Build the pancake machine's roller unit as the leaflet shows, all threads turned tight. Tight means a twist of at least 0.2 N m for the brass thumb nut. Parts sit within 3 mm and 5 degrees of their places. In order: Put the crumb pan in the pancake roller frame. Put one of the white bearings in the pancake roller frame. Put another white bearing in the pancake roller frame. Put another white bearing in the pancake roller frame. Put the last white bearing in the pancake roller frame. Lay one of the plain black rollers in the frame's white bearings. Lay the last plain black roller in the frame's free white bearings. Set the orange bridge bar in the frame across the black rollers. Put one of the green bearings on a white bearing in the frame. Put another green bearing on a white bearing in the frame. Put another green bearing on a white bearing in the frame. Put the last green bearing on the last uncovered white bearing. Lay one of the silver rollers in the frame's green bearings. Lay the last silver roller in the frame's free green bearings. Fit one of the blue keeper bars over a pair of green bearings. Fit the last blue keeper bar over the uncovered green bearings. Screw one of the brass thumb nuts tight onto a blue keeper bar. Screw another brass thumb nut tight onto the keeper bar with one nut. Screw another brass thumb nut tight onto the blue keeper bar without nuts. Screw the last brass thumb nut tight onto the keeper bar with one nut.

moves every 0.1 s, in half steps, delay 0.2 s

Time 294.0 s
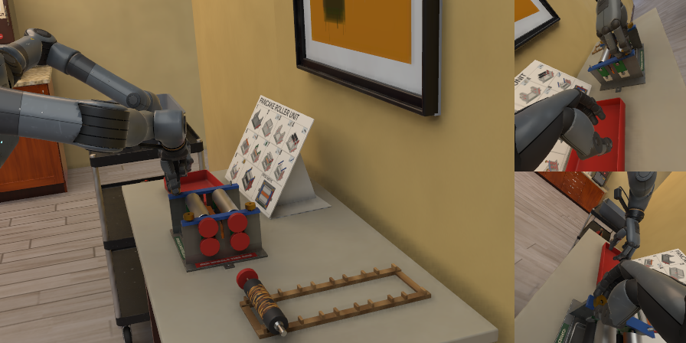C518 R434635650500600499488501599014t511530622i524557622m506564623r486542556e422566541 L428640705500600500418500557035t517478623i526428625m506427624r487460566e334545728

R503494506t500499500 L500454502
Rt501500500i500502500m500502500 L500432502
R502494502t501500499i500502500m500503500 L500410500
R502492500t502496499i501507500m500506500r500499502 L500396498
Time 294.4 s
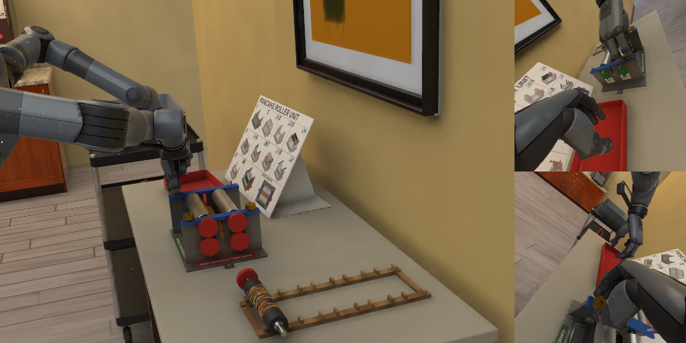C518 R434635650500600499488501599019t510526623i525558622m506565624r486543556e422566541 L428634705500600500418500557035t517478623i526428625m506427624r487460566e332543728

R502486498500502500500t504494500i501512502m500507501r500499505 L502404498
R500476498t506495501i501511502m500504501r500500506 L502420498
R500460500t504499501i500506501r500499505 L502446500
R502448500r500499505 L500468500
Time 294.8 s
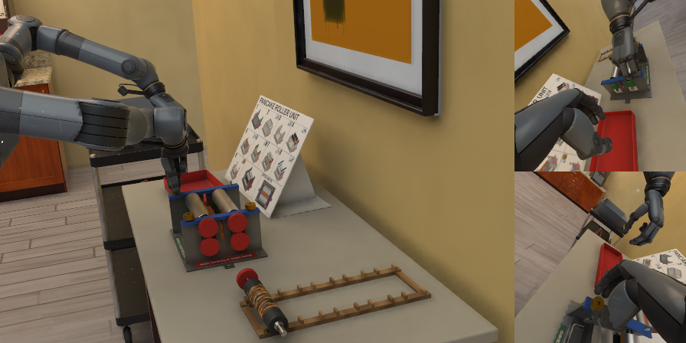C518 R434633650500600500489500599030t512522622i525566623m506570624r487542558e422565541 L428614705500600500418500557035t517478623i526428625m506427624r487460566e327534726

R500454500r500499504 L500486502
R500468500t501501500
R500486500
R500496500r500500501 L500500500
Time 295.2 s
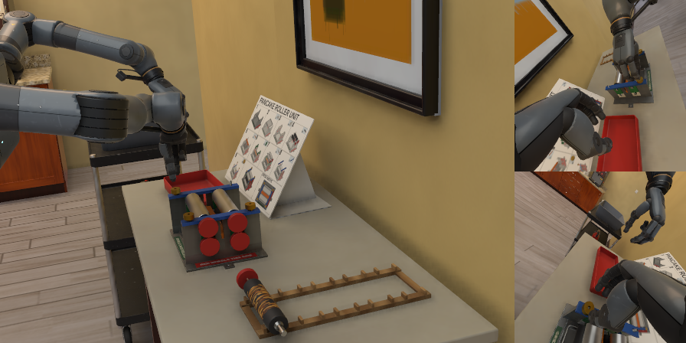C518 R434623650500600500490500599035t516521623i526572624m506572625r487541565e423561539 L428605705500600500418500557035t517478623i526428625m506427624r487460566e325532725

hold
hold
B500500503
B500500514
B500500530
